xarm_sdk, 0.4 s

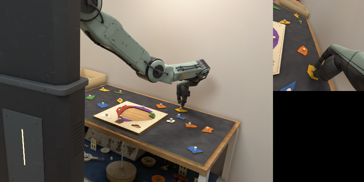R 741 -251 64, 0 0 -100, 81 59 0, 8, tips 20 37 149, 21 76 150, 8 52 90, -13 48 79. Base. Camera -655 -477 579, 89 32 -32, 36 -93 8
arm.set_servo_cartesian([741.5, -251.3, 64.4, -179.9, -0.2, 125.9])
arm.set_gripper_position(60)
arm.move_thumb(19.5, 36.7, 148.5)
arm.move_index(20.9, 75.6, 149.7)
arm.move_middle(8.3, 52.2, 89.5)
arm.move_ring(-13.2, 48.4, 79.4)
base.move(0.0, 0.0, 0.0)

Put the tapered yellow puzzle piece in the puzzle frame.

arm.set_servo_cartesian([741.6, -251.6, 54.2, -180.0, -0.2, 125.8])
arm.set_gripper_position(57)
arm.move_thumb(19.6, 36.2, 148.5)
arm.move_index(20.8, 75.4, 149.7)
arm.move_middle(8.3, 52.3, 89.7)
arm.move_ring(-13.2, 48.4, 79.5)
